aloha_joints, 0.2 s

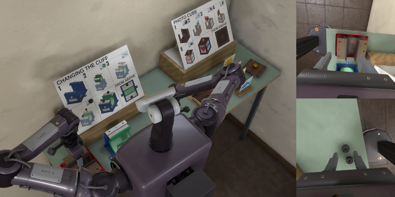R joints 88 70 -123 117 -58 -16 -129, 340 -310 73, 0 0 -100, -99 15 0, 43. L joints 121 51 -121 128 -74 12 77, 378 197 262, 0 0 -100, 100 5 0, 80. Torso joints 822. Base. Camera -400 411 1572, 50 -39 -77, -59 -80 2
[2.117, 0.885, -2.106, 2.239, -1.286, 0.202, 1.338, 0.73, 1.531, 1.229, -2.154, 2.035, -1.006, -0.277, -2.258, 0.39, 0.822, 0.000, 0.000, 0.000]

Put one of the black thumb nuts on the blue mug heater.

[2.118, 0.886, -2.106, 2.240, -1.286, 0.202, 1.339, 0.73, 1.500, 1.199, -2.176, 1.996, -0.953, -0.284, -2.440, 0.39, 0.822, 0.000, 0.000, 0.000]
